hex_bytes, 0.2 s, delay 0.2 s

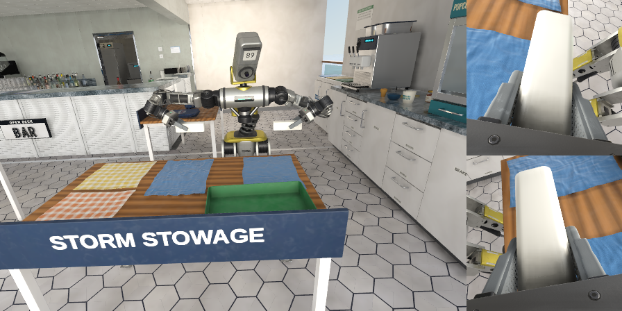R -264 336 1262, 83 55 -6, -7 0 -100, 46. L 290 366 1296, -84 54 6, 7 0 100, 46. Base. Camera 1377, -2 38 93, 100 6 0

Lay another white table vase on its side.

724804896800800800A7A71E802895800800800A79805800800
